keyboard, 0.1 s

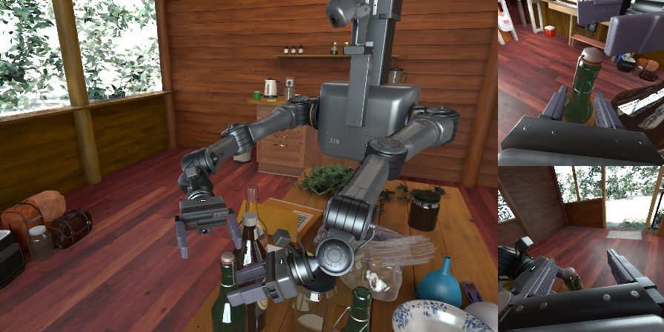R -73 350 536, 28 21 -94, -96 0 -29, 94. L -26 450 533, -92 40 6, 6 0 100, 50. Base. Camera 625, 0 33 94, 100 0 0

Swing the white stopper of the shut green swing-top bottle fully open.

R> f3 s1 L> a4 f1 x40
